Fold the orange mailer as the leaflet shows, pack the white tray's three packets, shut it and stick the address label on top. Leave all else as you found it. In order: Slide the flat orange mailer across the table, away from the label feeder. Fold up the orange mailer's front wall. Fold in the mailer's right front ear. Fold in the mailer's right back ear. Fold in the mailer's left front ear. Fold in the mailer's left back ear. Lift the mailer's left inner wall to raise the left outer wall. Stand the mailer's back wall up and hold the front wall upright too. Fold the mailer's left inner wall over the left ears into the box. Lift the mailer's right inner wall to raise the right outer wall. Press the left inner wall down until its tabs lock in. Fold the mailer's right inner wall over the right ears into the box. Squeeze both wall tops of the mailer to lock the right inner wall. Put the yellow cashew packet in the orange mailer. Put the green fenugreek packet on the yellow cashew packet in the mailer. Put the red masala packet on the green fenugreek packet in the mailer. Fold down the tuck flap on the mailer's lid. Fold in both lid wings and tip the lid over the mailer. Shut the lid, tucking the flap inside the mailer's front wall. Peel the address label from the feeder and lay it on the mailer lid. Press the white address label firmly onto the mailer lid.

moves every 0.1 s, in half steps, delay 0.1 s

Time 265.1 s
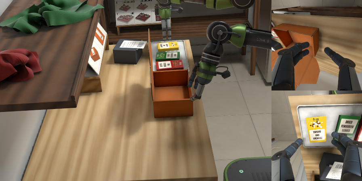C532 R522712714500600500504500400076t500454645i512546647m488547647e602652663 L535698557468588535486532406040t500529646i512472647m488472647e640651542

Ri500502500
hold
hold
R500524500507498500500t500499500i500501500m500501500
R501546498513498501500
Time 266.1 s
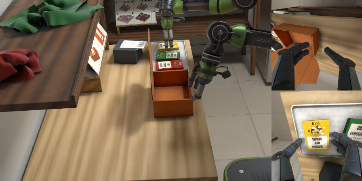C532 R522724714500600507505507400080t500451646i512548647m488548647e602652662 L535698557468588535486532406040t500529646i512472647m488472647e640651542

hold
hold
Rt500504500i500496500m500496500
Rt500503500i500498500m500498500
Rt500507500i500495500m500495500
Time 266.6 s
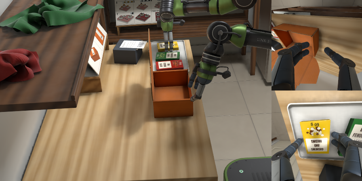C532 R522726713499600506505506400077t500453646i512547646m488548646e602652662 L535698557468588535486532406040t500529646i512472647m488472647e640651542

Rt500510499i500492500m500491500
Ri500491500m500491500
Rt500498500i500499500m500498500
Rt500495501
Rt500495501
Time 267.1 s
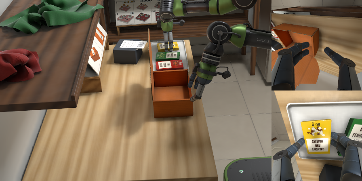C532 R522726713499600506505506400070t500457645i512544646m488544646e602652662 L535698557468588535486532406040t500529646i512472647m488472647e640651542

Rt500502500i500495500m500495500
Rt500504500i500497501m500497501
Rt500508499i500494500m500495500
Rt500510499i500493500m500493500
Ri500492500
Rt500509499i500491500m500491500
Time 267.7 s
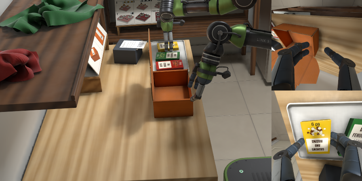C532 R522726713499600506505506400066t500460645i512543646m488543646e602652662 L535698557468588535486532406040t500529646i512472647m488472647e640651542

Ri500490500m500490500
hold
R503498502
R503478502
R503454502
R502434501
R501432498
